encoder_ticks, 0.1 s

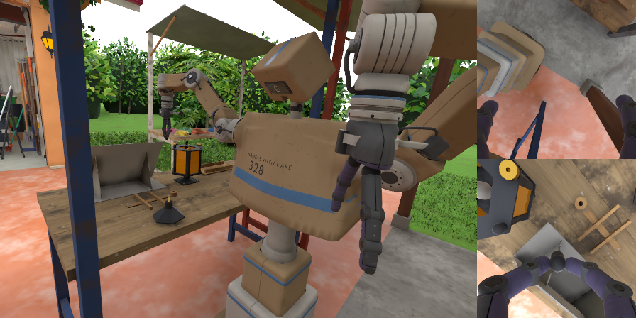R joints 6 134 -69 59 -56 67 6, 40 -754 311, 1 0 -100, 71 71 0, 14, tips 0 -15 146, 0 16 146. L joints 156 34 -121 111 -84 51 9, 315 284 359, 0 0 -100, 82 57 0, 126, tips 0 75 146, 0 -74 147. Torso joints 494. Base. Camera 642 367 515, -70 -67 -24, -70 71 9
2111,3568,1260,2721,1405,2815,2111,14,0,-15,146,0,16,146,3823,2440,669,3310,1093,2623,2154,126,0,75,146,0,-74,147,494,0,0,2048

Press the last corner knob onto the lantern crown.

2112,3569,1261,2723,1404,2814,2111,1,0,-10,144,0,8,143,3823,2442,669,3311,1093,2623,2154,126,0,75,146,0,-74,147,494,-12,1,1977
